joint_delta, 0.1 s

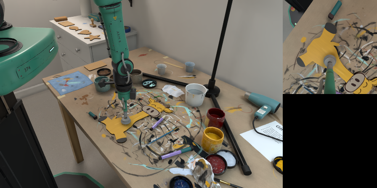R joints -33 49 38 85 2 8 31, 357 199 13, 0 0 -100, 0 100 0, 0. Torso joints 837. Camera 495 -462 620, -9 82 -57, 99 10 0

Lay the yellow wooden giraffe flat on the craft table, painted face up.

R500519501486502492498500
